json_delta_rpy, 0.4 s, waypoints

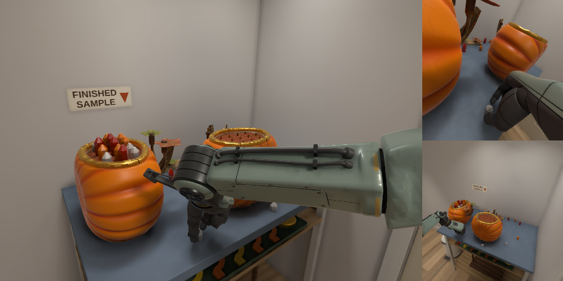R 611 5 30, 19 6 -98, 29 -96 0, 13, tips 19 33 149, 20 79 150, 8 52 90, -13 49 80. Base. Camera 272 337 414, 64 -70 -31, -73 -68 2

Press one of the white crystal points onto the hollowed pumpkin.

{"arm": {"position": {"x": 0.1, "y": -0.1, "z": -7.7}, "rotation": {"roll": 0.0, "pitch": -0.1, "yaw": -0.5}, "grip": 0.12, "thumb": {"thumb_x": -0.1, "thumb_y": -0.3, "thumb_z": 0.6}, "index": {"index_x": 0.2, "index_y": 1.1, "index_z": 0.2}, "middle": {"middle_x": 0.3, "middle_y": 0.4, "middle_z": -0.1}, "ring": {"ring_x": 0.0, "ring_y": 0.0, "ring_z": 0.1}}, "base": {"forward": -0.4, "left": 0.0, "turn_left": 0.0}}
